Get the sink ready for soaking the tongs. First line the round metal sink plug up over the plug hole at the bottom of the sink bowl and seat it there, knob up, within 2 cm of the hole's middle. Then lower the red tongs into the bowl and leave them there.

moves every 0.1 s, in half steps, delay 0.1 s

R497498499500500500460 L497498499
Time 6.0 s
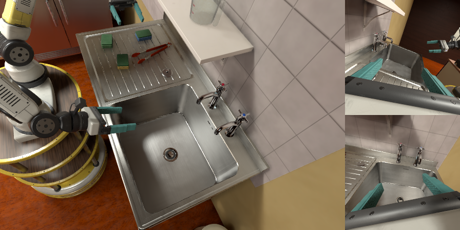C558 R482676348582543538554464424110e369587352 L473667479546527416414489449110e380609486

R502500506500500500460
R509504516500500500460
R517512538500500504460
R526518561499502509479
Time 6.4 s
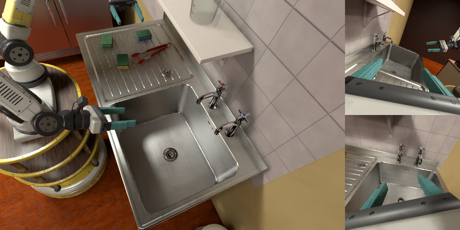C558 R485677353581544538554465424070e370587352 L473667479546527416414489449110e380609486

R534524579499504513500
R533532588497504520500
R531536593497504525500
R529536594497506525500
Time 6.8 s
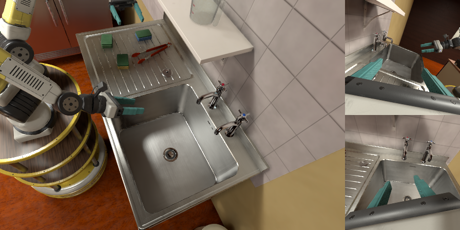C558 R491683369576554535556470423063e373587351 L473667479546527416414489449110e380609486

R527534595496506523500
R525536595496504523500
R520530576499504520500
R513520549499502513500
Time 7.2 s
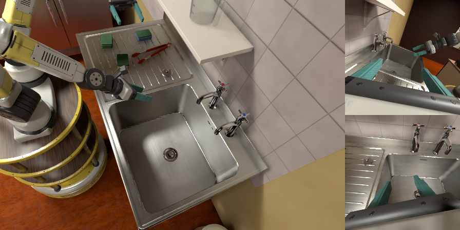C558 R498691390567568531558479421063e386587350 L473667479547527416414489449110e380609486

R507512529499502507500
R506508526500502506500e534508488
R506508526500502506500e537510481
R506508526499502507500e540512477
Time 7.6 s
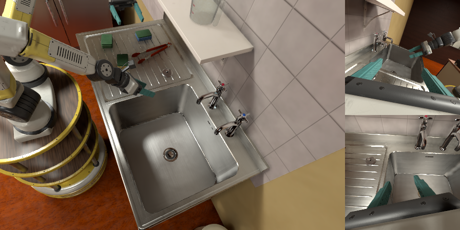C558 R500694397562572529558482420063e394589349 L473667479547527416414489449110e380609486

R507508529499500509500
R511520554499502513500
R518532581499504520500
R523536596498504522500
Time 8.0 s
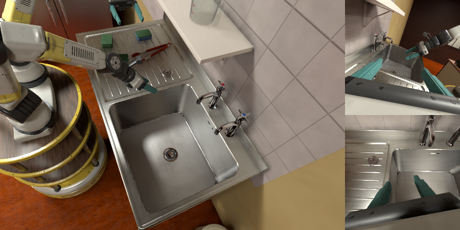C558 R502698407556578527558487420063e404592345 L473667479547527416414489449110e380609486

R523536596497504525500
R521536595497504525500
R521536595498504522500
R521536595499504518500
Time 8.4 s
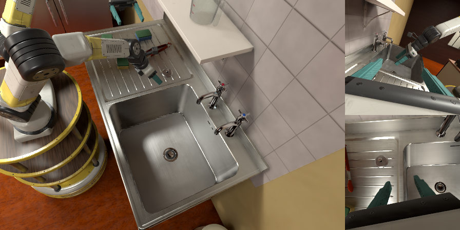C558 R508706428541588524557496418063e430604348 L473667479547527416415489449110e380609486

R523536594499504513500
R523532590499502507500
R522528582
R516520561
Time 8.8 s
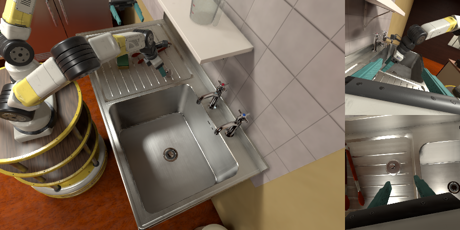C558 R514715451533592522555500417063e449620365 L473667479547527416415489449110e380609486

R510512537
R504504516
R501500504
hold
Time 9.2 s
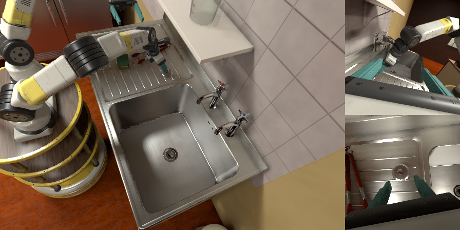C558 R515717456534592522555499417063e451623369 L473667479546527416414489449110e379609486

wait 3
R499496496
R498496494
hold
hold
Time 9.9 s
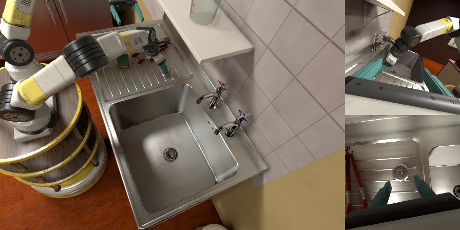C558 R515717455534591522555499417063e451623369 L473667479546527416414489449110e380609486

hold
R503504503500500500480
R511512511
R523526519
R529538525
